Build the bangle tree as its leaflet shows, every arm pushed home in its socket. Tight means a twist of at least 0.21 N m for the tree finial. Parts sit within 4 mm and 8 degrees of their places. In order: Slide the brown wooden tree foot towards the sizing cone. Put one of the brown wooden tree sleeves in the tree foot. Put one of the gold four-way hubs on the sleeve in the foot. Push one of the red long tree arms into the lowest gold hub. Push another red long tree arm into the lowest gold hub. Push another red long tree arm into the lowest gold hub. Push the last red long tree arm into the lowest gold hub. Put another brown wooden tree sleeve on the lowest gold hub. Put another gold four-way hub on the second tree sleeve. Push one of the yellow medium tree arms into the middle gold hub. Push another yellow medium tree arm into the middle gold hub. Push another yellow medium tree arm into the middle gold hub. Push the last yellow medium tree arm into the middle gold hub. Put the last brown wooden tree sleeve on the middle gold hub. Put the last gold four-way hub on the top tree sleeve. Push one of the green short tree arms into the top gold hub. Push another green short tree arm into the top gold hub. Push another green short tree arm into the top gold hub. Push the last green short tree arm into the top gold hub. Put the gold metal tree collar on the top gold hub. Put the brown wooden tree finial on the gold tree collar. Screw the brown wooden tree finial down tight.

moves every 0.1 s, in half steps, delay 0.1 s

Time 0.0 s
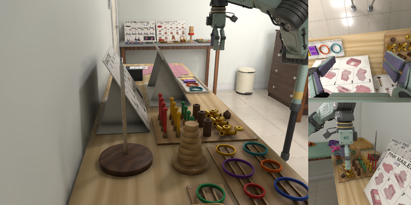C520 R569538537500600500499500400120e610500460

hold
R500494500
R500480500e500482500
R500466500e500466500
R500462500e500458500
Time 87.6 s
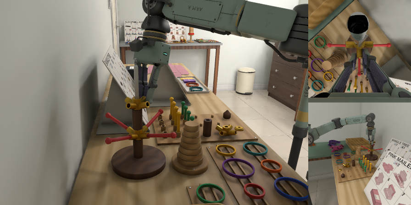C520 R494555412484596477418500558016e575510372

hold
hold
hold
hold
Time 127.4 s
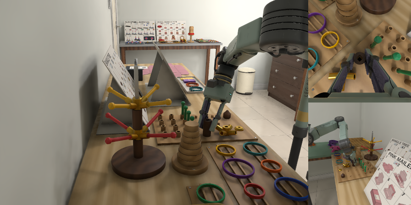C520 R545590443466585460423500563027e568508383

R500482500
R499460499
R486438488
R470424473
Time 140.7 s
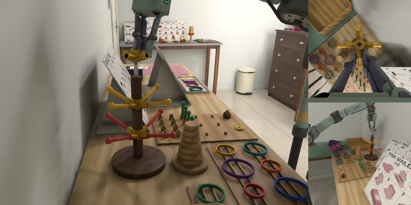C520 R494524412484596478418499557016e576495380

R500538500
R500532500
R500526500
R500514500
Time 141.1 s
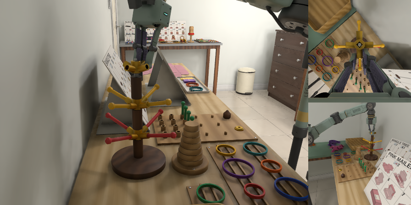C520 R494531412484596478418499557016e576498378

hold
hold
R500502500499500499512
hold
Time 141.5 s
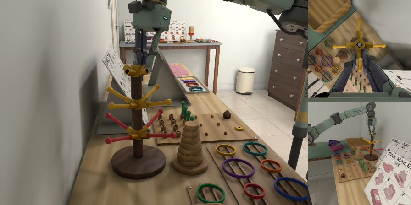C520 R494533412484596478418499557016e576499377

R500500500500500500500
hold
hold
hold
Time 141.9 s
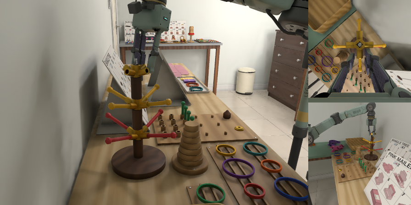C520 R494533412484596477418500557028e576499377

R503480506
R509464513501500499500
R527476535509494498500
R542512554516486494500
R552548566522480491500e495534483
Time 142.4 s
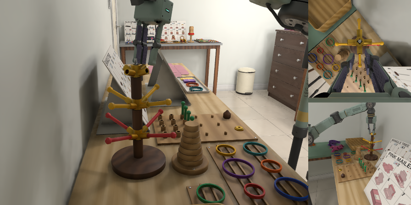C520 R496528415485597479417499556028e576496379

R554570567525478488500
R558582569527478488500
R558584569527478488500
R559584568527478488500
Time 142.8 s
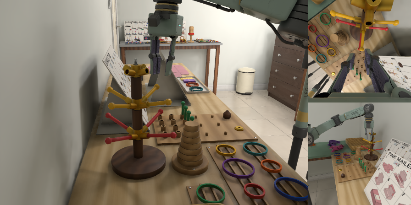C520 R507540429493600494410497543028e576505374

R558584566527478488500
R558584563527478488500
R560582562525480488500e505572473
R560582559523482490500
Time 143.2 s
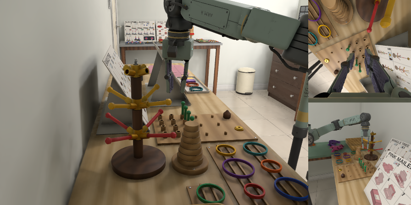C520 R519557442500599511404497528028e577516368

R552574550522484491500
R534560534514488495500
R516538518
R505518509501500499500
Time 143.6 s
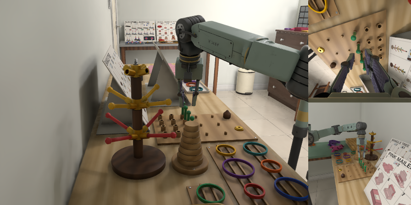C520 R529572452503597525401499517028e578529364

hold
R500502500501500499500
hold
R500504500
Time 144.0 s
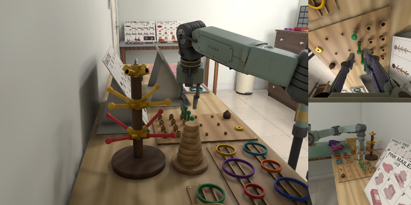C520 R530575453504597525401500517028e578530364

R500516506
R501530510
R502534511
R502530509
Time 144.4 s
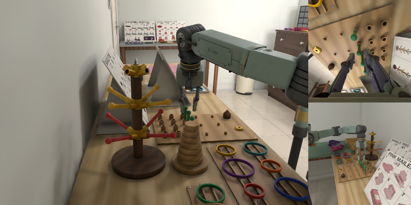C520 R530578454504597526401500516028e578531364

R501518504
hold
hold
R500500500500500500472
hold
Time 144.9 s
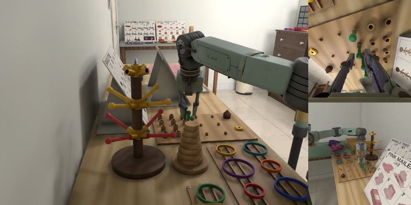C520 R530582455504597526401500516028e577533365

hold
hold
hold
hold
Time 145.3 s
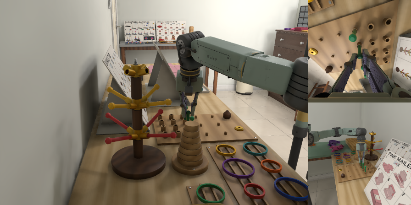C520 R530582455504597526401500516015e577533365

hold
hold
R500478500
R499456499
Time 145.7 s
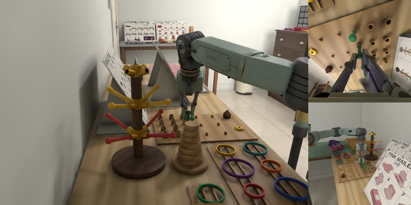C520 R530582455504597526401500516014e577533365

R497434494494500505500
R496426490487500509500
R494430484477498516500e497434514
R490442480472498520500
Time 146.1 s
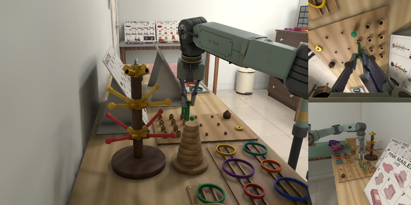C520 R530572454502597523401498516014e577525365

R488452478469498523500
R487454477468498524500
R485456475466498525500
R484454474466498525500
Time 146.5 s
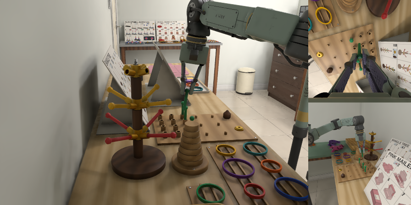C520 R528559450485599501402485517014e577511369

R481454474468496524500
R478454474468496524500
R474452472468498524500
R473452471468498524500e499468525
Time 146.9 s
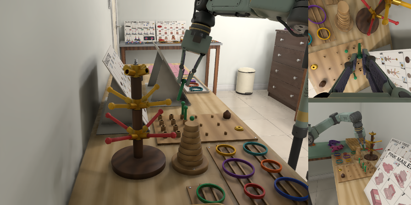C520 R524550444468592478406472520014e579497375

R469450469468498524500e491486522
R464450470468498524500e495480524
R459448467466498525500e499474525
R456446467466498525500e494490520
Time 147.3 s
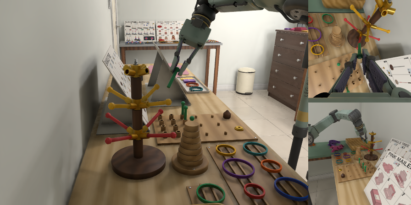C520 R517539438454579458411462526014e579492379

R452450465471498524500e495492515
R453458464474498522500e501486513
R464472470481498515500e501492504
R477488478488500508500e497508494
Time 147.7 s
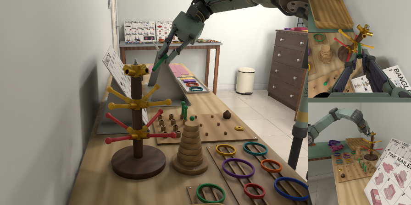C520 R508529431444559443418454533014e578489383

R488500487
hold
hold
hold
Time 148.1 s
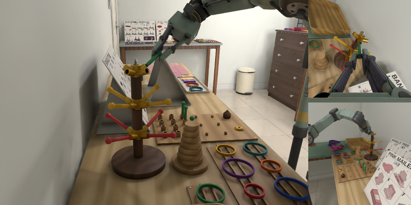C520 R505528428442554440419453536014e578490382

hold
R496502498501500501500
R492504494500498503500
R491506490
R491506487
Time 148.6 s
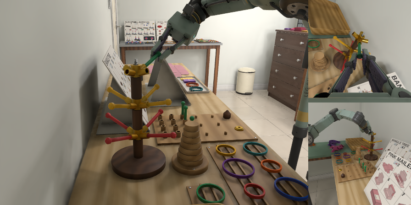C520 R504528427442554439420452535014e578490382

R489508483
R488508481500502500500
R488510481
R488508481
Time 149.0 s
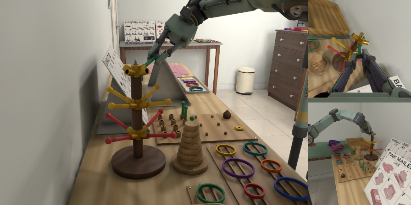C520 R501530424441554439420452536014e578491381

R493506487
hold
hold
R497502497500500500514
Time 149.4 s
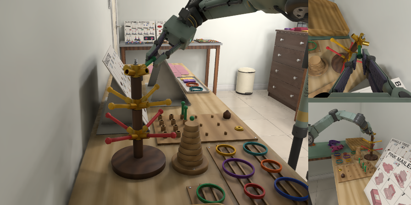C520 R501530422441553440420452536014e579492379

hold
hold
hold
R500498500
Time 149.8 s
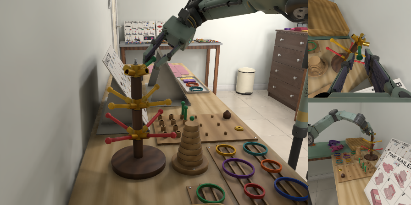C520 R500531422441553440420452536029e579492379

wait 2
R512490513
R527484527
R548502540493506495500
R559536546485514492500
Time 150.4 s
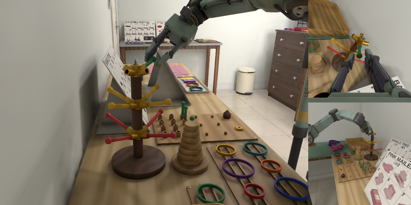C520 R503529424441553440420452536029e579491380

R562566544479520489500
R561584539476520489500
R561590537476520489500
R561592537477522486500
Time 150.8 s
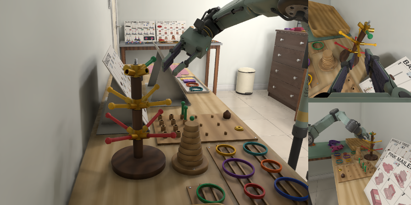C520 R515540433436549440423462551029e576491384

R562592538477522486500
R559592538477522486500
R562594538477522486500e456526568
R561592537477522486500e460518583
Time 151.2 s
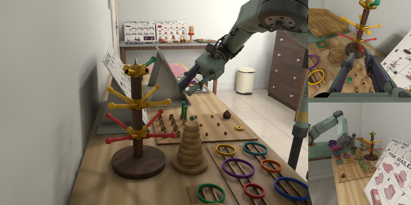C520 R528559440431544443430479568029e568496392

R555586533478520488500e462516589
R544578527479516489500e467522582
R522558512488512492500e481520553
R503536500495506494500
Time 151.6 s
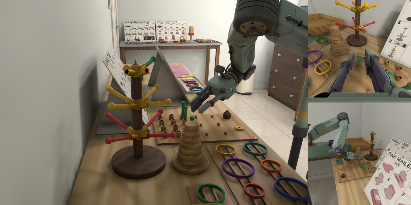C520 R539577447426540446440496580029e560500410

R495514494
hold
hold
hold
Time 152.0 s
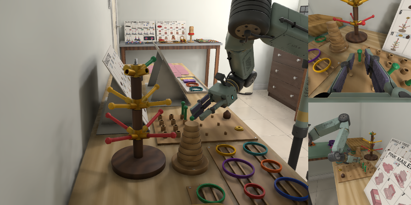C520 R539581447426541447442500581029e559502412

R486506491
R475514482
R473516479
R477512483
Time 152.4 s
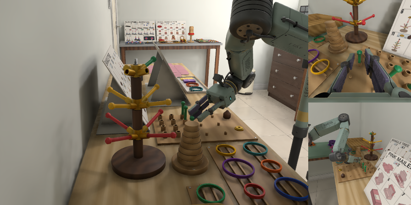C520 R536583445426541447442500581029e559502410

R486508491
hold
R500500500
R500500500500500500472
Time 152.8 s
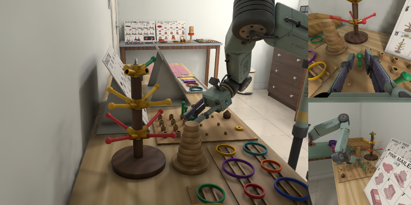C520 R533585443426541447442500581029e560502408

hold
R500500500
hold
hold
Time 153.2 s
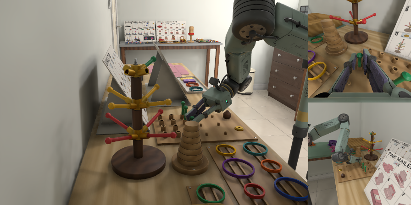C520 R533585443426541447442500581015e560502408

hold
hold
hold
R500480500
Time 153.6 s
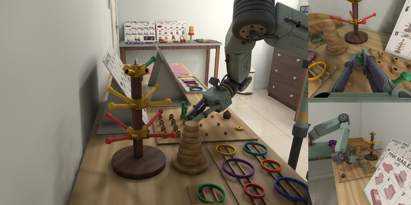C520 R533585443426541447442500581015e560502408

R499458499
R495436488506502497500e536456451
R488424475512504495500e551472402
R478426452519504491500e574482359
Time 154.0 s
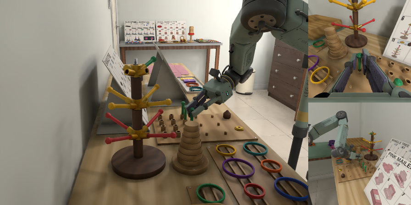C520 R533575442426543449442499582014e563497403

R467434435525506488500e603478346
R463442428529508487500e620502338
R462440423532510487500e624554337
R460440418535510487500e626576354
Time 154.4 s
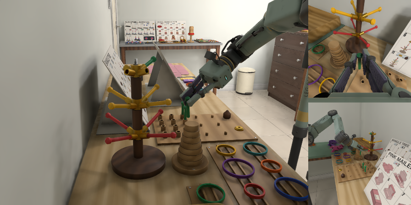C520 R527562429429558461445489583015e582494374

R458438413535510487500e625566388
R460436415535510487500e614548423
R460436418535510487500e591544446
R458436419535510487500e565544462
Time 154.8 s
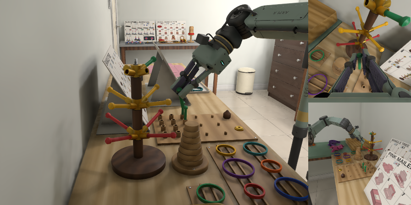C520 R518549412434573482449474582015e607507349

R457440420535508487500
R452444424535508484500
R446448430535510484500
R435450435533510486500
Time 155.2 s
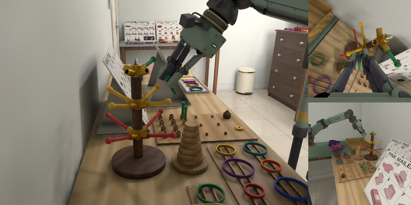C520 R509536396442581506451459577015e616515344

R426456440533508486500
R414462448533508486500
R404472458532508487500
R401482472527506488500
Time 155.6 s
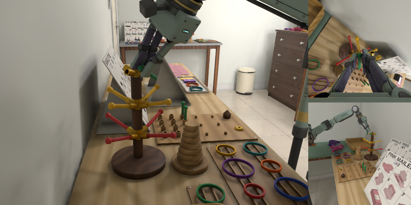C520 R493527384452583530451447569015e604517348

R402490485523506490500
R431500498516502494500
R463504510509500498500
R488504508503498500500
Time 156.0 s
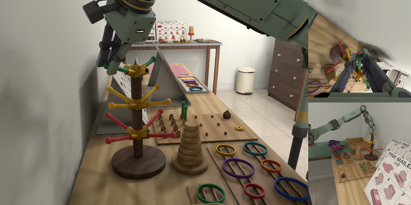C520 R477526382460580544450440562015e584515362

R498502504
hold
hold
R503502503
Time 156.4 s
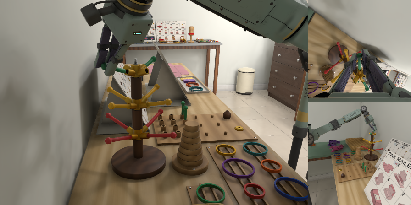C520 R476526383459579545449439561015e583516362

R504504507
R507506510
R509506513
R512506516
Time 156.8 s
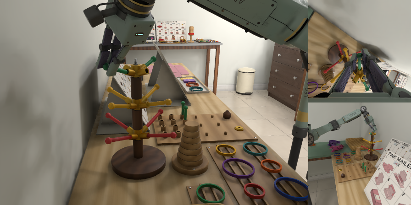C520 R477527385459580545449439561015e583516361

R513508518
R515512522
R513508518
R508504512
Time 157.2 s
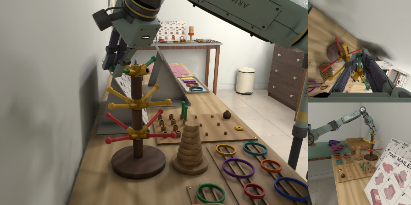C520 R480529388459579545449439561015e586518359

R503502503500498500500
hold
hold
R500502503499502499513
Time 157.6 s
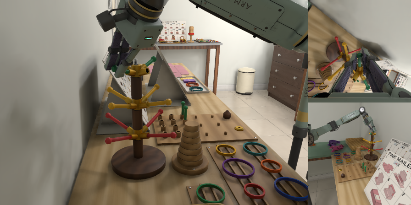C520 R480529389458579544449439561015e587519357

hold
R500500503500500500500
hold
hold
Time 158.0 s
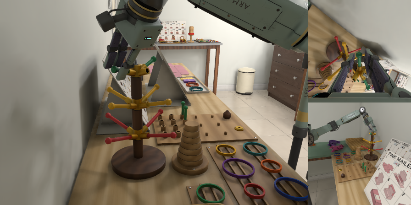C520 R480529390459580544449440561028e587519358

hold
R509482489
R520468484499500501500
R550468498491502508500e541496471
R577486524481504515500e571508451
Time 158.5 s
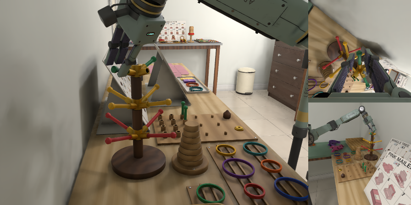C520 R481527388459580544449439561028e589517357

R587506548474504522500e586516446
R589520565471506524500
R583530579469506523500
R576534582469506523500
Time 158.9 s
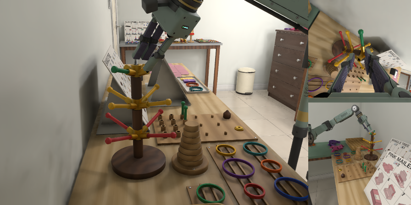C520 R499526396448579532459444572028e605520347

R566536589471506524500
R560540595469508526500
R550542598469508523500
R543542599471506521500e472468517
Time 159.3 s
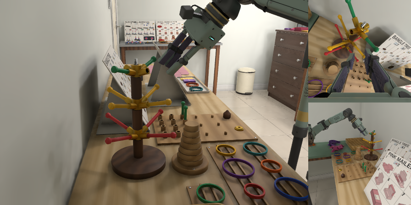C520 R513533414435574517471456585028e614517344

R537544602472506523500
R534546602472506523500
R533550600474504522500
R533554600475504520500
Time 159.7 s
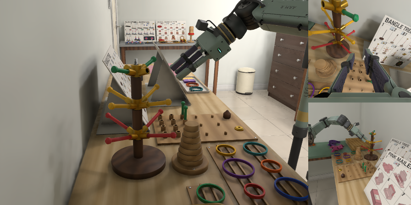C520 R521542434424565505480470593028e605509349

R533558598477504519500e376500587
R534562591480504516500e376516598
R537566588481504515500e382512617
R537568585481504515500e392500637
